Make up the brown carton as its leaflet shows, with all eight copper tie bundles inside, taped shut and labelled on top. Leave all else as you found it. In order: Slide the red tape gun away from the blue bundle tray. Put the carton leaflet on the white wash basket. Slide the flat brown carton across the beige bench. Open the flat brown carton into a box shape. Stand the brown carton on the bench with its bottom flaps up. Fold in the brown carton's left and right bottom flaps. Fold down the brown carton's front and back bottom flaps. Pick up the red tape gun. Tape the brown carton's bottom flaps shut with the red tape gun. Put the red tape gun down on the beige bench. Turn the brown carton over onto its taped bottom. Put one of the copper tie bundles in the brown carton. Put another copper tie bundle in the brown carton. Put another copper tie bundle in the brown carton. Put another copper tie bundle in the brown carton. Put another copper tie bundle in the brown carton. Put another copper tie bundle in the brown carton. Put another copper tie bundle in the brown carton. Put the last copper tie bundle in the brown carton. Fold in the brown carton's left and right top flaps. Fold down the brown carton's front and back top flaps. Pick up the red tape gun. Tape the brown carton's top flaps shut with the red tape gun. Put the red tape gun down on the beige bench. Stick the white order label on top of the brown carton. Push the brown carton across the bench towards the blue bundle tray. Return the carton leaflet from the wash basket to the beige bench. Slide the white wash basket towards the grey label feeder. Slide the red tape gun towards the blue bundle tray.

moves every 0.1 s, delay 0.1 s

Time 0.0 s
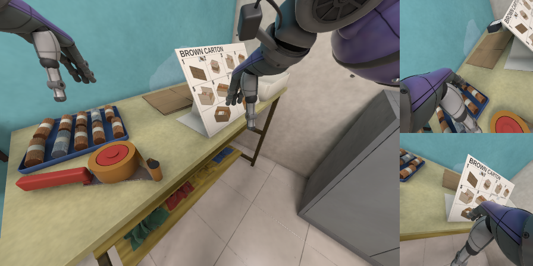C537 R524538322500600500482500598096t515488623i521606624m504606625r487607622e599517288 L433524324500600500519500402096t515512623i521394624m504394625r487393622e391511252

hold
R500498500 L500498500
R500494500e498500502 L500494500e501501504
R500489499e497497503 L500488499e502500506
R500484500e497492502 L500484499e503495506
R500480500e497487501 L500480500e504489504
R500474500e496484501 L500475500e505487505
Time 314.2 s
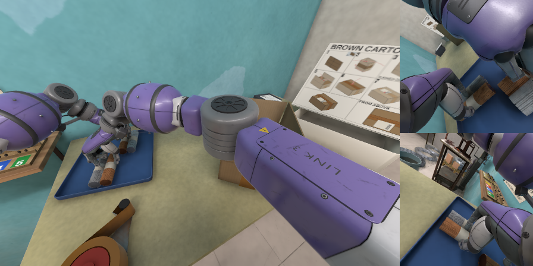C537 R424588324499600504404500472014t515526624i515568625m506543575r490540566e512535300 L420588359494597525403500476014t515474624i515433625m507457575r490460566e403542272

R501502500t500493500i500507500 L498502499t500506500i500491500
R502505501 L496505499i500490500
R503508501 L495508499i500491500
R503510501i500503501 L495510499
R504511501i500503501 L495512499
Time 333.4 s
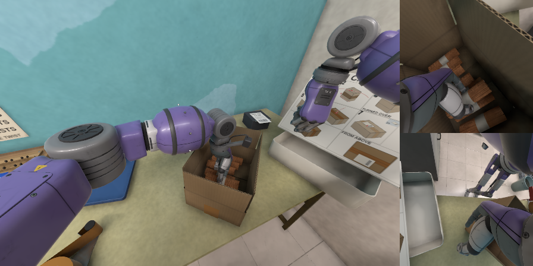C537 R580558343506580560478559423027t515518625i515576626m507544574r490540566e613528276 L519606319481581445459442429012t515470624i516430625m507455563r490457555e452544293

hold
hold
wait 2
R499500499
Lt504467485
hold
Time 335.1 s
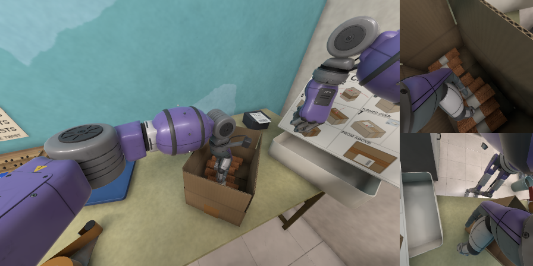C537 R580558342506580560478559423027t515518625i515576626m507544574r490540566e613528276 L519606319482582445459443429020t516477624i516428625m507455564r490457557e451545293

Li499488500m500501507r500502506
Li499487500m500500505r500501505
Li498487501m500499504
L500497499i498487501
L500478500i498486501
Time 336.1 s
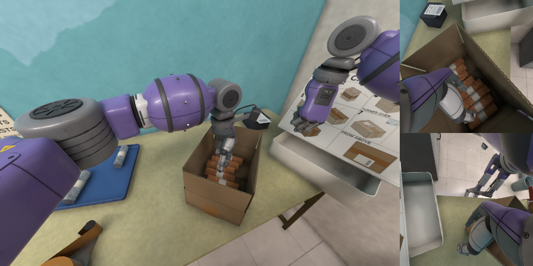C537 R580558342506580560478559423027t515518625i515576626m507544574r490540566e613528276 L519582319482582445459443429030t515482624i515419626m507456574r490460566e451533293

L500443500i500504500e506459496
L500449499e506462494
L500468499e504475495
L500489500e502491498
hold
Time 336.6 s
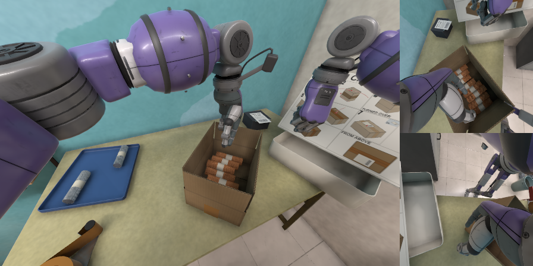C537 R580558342506580560478559423027t515518625i515576626m507544574r490540566e613528276 L519559319482582445459443429026t515482624i515424626m507456574r490460566e453516291

hold
hold
hold
L499501500
hold
hold
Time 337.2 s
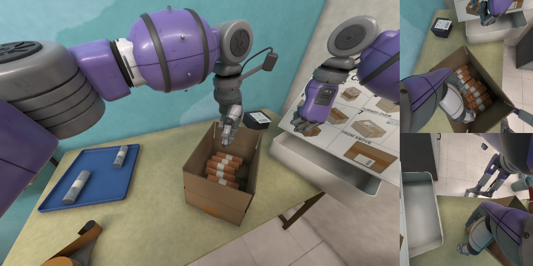C537 R580558342506580560478559423027t515518625i515576626m507544574r490540566e613528276 L519559319481581445459443429026t515482624i515424626m507456574r490460566e453516291

hold
Lt500511501i505489500m499507498r500505500
Lt501517502i505487501
Lt502520501i505484500m499506500r500504501
Lt501519498i503484498m500503503r501503503
Lt499518496i502484497m500502504r501502504
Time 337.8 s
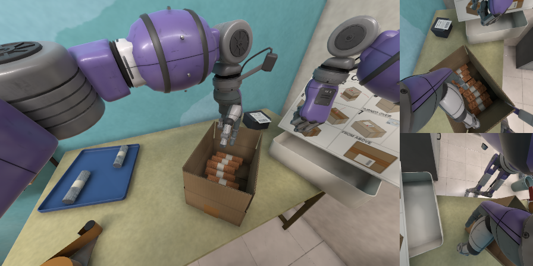C537 R580558342506580560478559423027t515518625i515576626m507544574r490540566e613528276 L519559319482581445459443429046t516498626i520411626m506463573r490465566e453516291

Lt499513496i502484496m500502504r501502504
Li501485495r500502504
Li501487495r500502503
Li501490496
Li500493497
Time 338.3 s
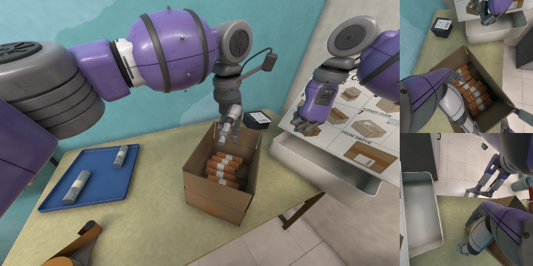C537 R580558342506580560478559423027t515518625i515576626m507544574r490540566e613528276 L519559319482581445459443429076t515516621i522386620m506466578r491468572e453516291

Li500495497
hold
R500502502500502500500t500502500i500496500 L498498499
R499509511503513502500t500504500i500493500 L491484494504500500500
R497518520507525503500t500505500 L483469489508500500500
R495522525508532505500t500505500i500493500 L479459486510499500500
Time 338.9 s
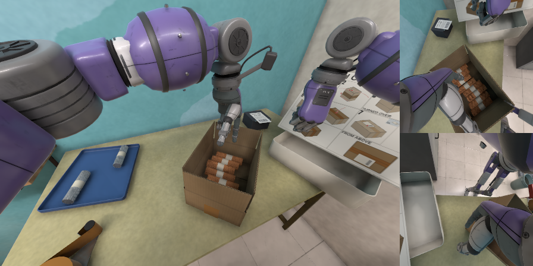C537 R580559343508580560476560423025t515519625i515574626m507544574r490540566e613529276 L518559318481581445459443429079t515517621i523380617m506466578r491469573e451514291

R493521525507533506500t500505500i500493500 L478460485510499500500
R491519525506533508500t500505500i500493500 L478460485510500499500e473475486
R488518524504533510500t500505500i501493500 L478461486510500499500e473474483
R484515521502532511500t500505500i501493500 L480464486509500499500
R481513520500532512500t500505500i501493500 L481467486509500500500
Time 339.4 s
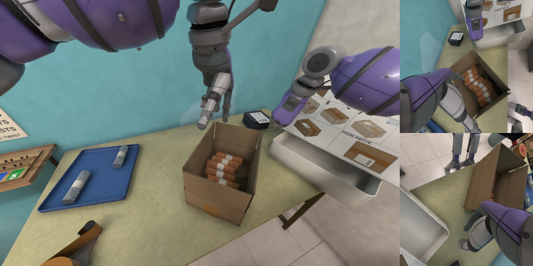C537 R577569356535576555431561460011t515527625i515562626m507544574r490540566e610532281 L506538311483591462459459419079t515517621i523380617m506466578r491469573e436502284

R478509517498531512500t500505500i501493500e485501517 L484477489509500500500
R476508516496531513500t500506500i501493499e484500517 L488487491509500500500
R474506514494530513500t500506500e482500518 L493502493508500499500
R472505513492530514500t500506499 L497515496508500499500
R469503512490530514500t500506500 L502527499508500500500
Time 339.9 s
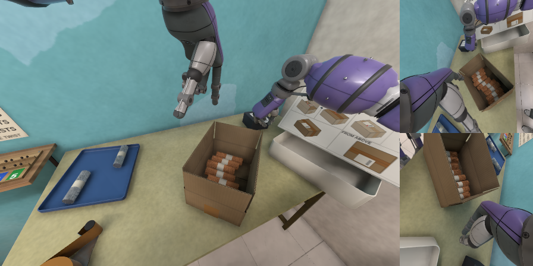C537 R567575364542585532410544499000t515535625i517552626m507544574r490540566e602533290 L499528306483596476459472413079t515517621i523380617m506466578r491469573e426496278

R468503511488529513500t500505500 L505535500508500500500
R466502510485528512500t500505500 L507542501508500500500
R466501509483528511500t501505498i501494498m500500499r500500499 L508544502508500499500e498515507
R464501508482527510500t501505498m500500497r500500497 L509546502508500499500e501515508
R464500508481526509500 L509546501508500499500e504516509
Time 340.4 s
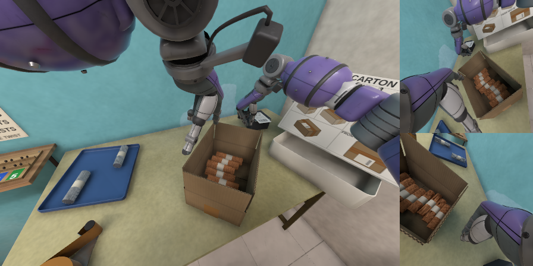C537 R549577368526596488414528542000t515540625i517552626m507544574r490540566e588534300 L501546307484598492459486410079t515517621i523380617m506466578r491469573e424502280

R463501507479526509500t500505498m500500497r500500497 L509546501508500499500e505518510
R466501506480524508500m500500497r500501498 L508543501507500499500
R478501503487515504500r500501498 L505528501
Ri501496499 L502511500502500500500
Rt501504499m500500499
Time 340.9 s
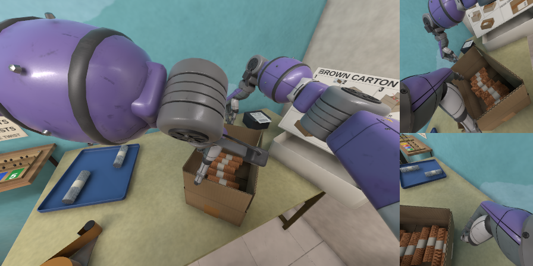C537 R532576370501588453431534563000t515540624i517551625m507544569r490541562e568534308 L505566308485599503459497409079t515517621i523379617m506466578r491469573e427510284

R501500500
hold
Rt500505498
hold
hold
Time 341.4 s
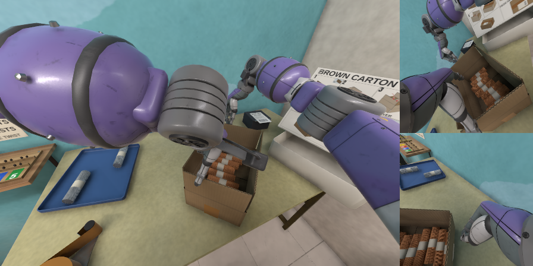C537 R531576370500588452432536564000t515539624i518551625m507544568r490541561e567534309 L506567308485599504459498409079t515517621i523379617m506466578r491469573e427510284

R497504495t500504499 L501517502
R493508490500499500500 L502532505500499500500
R493508488 L504530508
R494504488 L505515512
R495501487i500497499e515500495 L506504513
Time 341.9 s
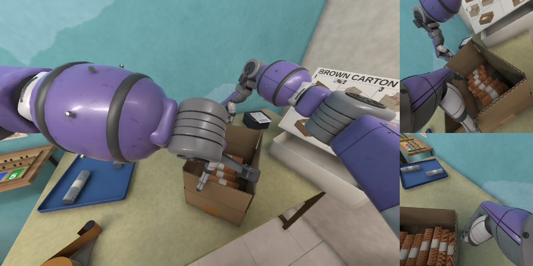C537 R528579366501588452431536563000t515539624i518550625m507544568r490541561e571536307 L507577310485599504460498408079t515517621i523379617m506466578r491469573e428516287

R495501488 L505501512t500499501
R497500493t501504498 L504501509t501498501
Lt502498501
R500500499t503516493i503484493
Rt503519492i503482491m500500498r500501498
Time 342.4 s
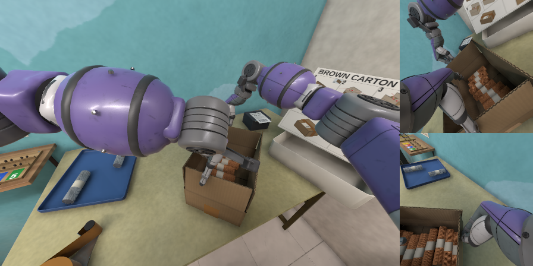C537 R527579362501588452431535563000t513539624i517550625m507544568r490541561e576536306 L508577315485599504460498408081t515518621i523379617m506466578r491469573e430518288

Rt504522491i505481491m500500497r500500497
R499501498i504482491m500500497r500501497 L501500502
R497505487t504516494i503486493m500500497r500501497 L504504513500497500500t500498501
R494511475t505518493i504483492m500501498 L508510525500494500500e514503505
R494521470t505522491i504479490m500501498 L508516529500491500500t499497501e520509507
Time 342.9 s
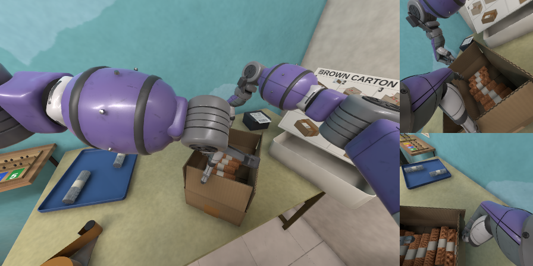C537 R526580359501588452431535564000t512541623i517549625m507544564r490543557e578537305 L509578318485599504462498408082t516520620i523379617m506466578r491469573e431518288

R495528473t505525489i505475487 L506520527500489500500e519512507
R497530481t506528487i506471484 L502527523500487500500
R498526489t508531484i507468481 L500531519501487500500
R500516495t509533482i507466478 L499530512501491500500t502497501
R500509497t509528484i506472482m500501499r499501499 L499527506501495500500
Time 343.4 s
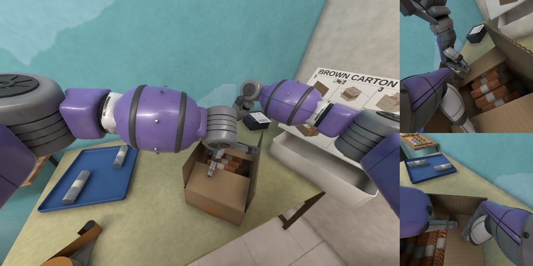C537 R524591350501588452431535564000t509550620i519538620m507545563r490543556e586542301 L511589329485599500481497402081t514518621i523379617m506466578r491469573e440524291

Rt506501500i500506503m500501497r499501498 L500516502t504498501
Rt506503499i500504502r500501498 Lt506499501i501497498
Rt506495504i500510505m500501498r500501498 L499504500t509499501i501494496
Rt504491505i499513505m500499500r500500499 Lt512499501i502494496
Rm500498503r500499502 Li502494496
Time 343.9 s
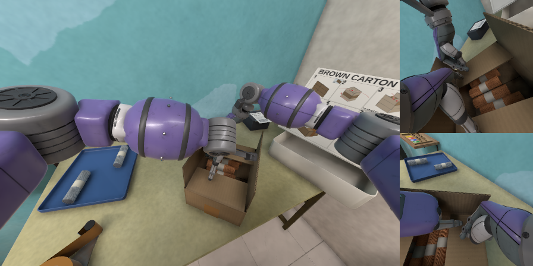C537 R524592350501588452431535563000t510553619i521539620m507547560r490544554e587543300 L511594331485599500483498401082t516518621i523375615m506466578r491469573e441528292

Ri499508503m500498505r500498504 Lt507499500i501495496
R501499500500499501500m500499506r500498505 Lt505498501
R504482498502496502500i501507503
R506463495505492504500t503493502m500499503r500500502
R509452491509486508500e518483490 L501502499i501500500
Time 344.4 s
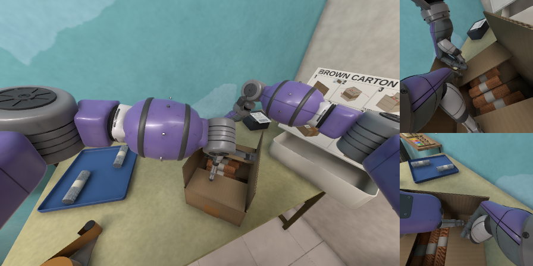C537 R525587349501588453428533562000t509550621i520542621m507544566r490542559e587543300 L511594330485599500483498401085t520519621i524372612m506466578r491469573e441528292

R512454487512481511500i501506503r500500501
R515459485514477513500m500500501 Lt506498501
R517466483516475514500
R517478483516474514500t502496502i501504502
R518487483516473514500
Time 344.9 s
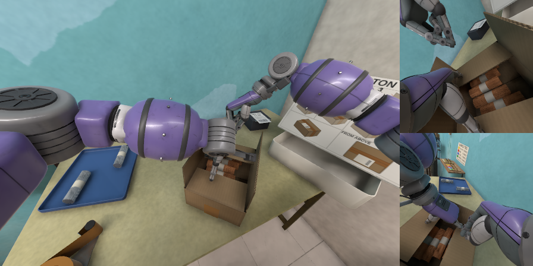C537 R530569344496596473408507539000t509548621i520545623m507544568r490542560e598538293 L511595331485599501483498401085t520519621i524372612m506466578r491469573e441529292

R518496483516473514500t502496501
R519499483516473515500
R519501483516473515500t502497501
R518501484516473514500e514504482 L501503499
R518501484516474514500
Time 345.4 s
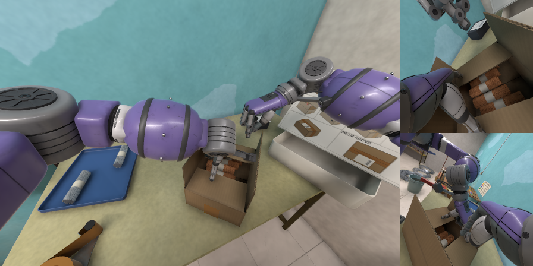C537 R540565335476597498404476485000t509545621i521547624m507544568r490542560e608542282 L511595331485599501483498401085t521519621i524372612m506466578r491469573e441529292

R519501484516474514500
R519501484517473515500
R518502485516473514500
R518504486516473514500
R517509487516475513500
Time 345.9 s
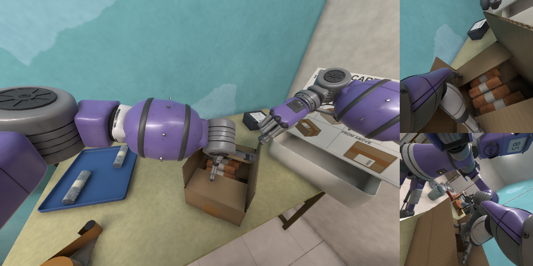C537 R548565327450586508431466437000t509545622i521548624m507544568r490542560e613544276 L511595331485599501483498401084t522518621i524372612m506466578r491469573e441529292

R516523488514478512500i500501500
R513535490511481510500
R507528494506488506500
R502513498503495502500
Rt502499501
